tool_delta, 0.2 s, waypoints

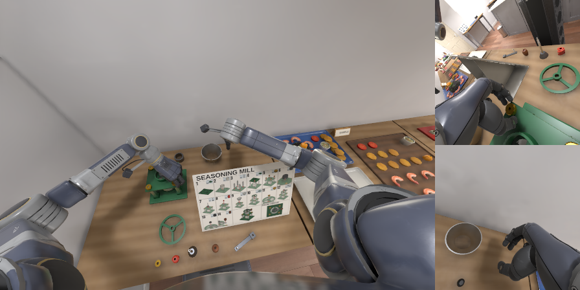R 56 539 430, 0 100 0, 20 0 98, 32, tips 15 23 124, 24 70 125, 6 70 126, -10 40 66, -21 39 60. L -196 622 273, 0 100 0, -91 0 42, 30, tips 15 -24 124, 24 -69 126, 6 -69 125, -10 -40 65, -22 -39 59. Base. Camera 761, 0 79 62, 100 0 0

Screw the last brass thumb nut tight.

R500500500500500500499t500500500i500500500m500500500r500500500l500500500 L500499500500500452501t500500500i500500500m500500500r500500501l500500500 B500500500
